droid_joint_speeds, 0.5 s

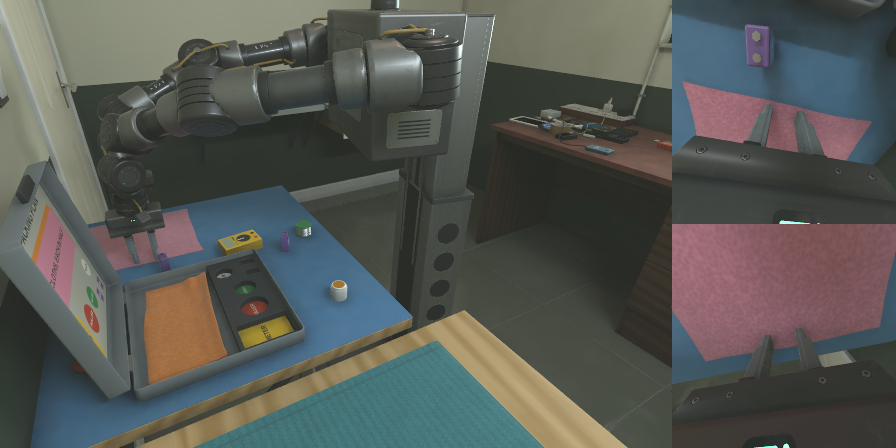R joints 87 2 -132 40 -57 28 -143, 671 -187 814, 0 0 -100, 98 20 1, 32. L joints 85 -13 -126 37 -63 24 69, 626 30 814, 0 0 -100, 98 19 0, 32. Torso joints 741. Base. Camera 399 891 1329, -23 -84 -49, -96 26 0

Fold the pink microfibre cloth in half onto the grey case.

[0.00, 0.00, 0.00, 0.01, 0.00, -0.01, 0.00, 0.89, 0.00, 0.01, 0.01, 0.02, 0.00, -0.02, 0.01, 0.89, 0.000, 0.000, 0.000, 0.000]
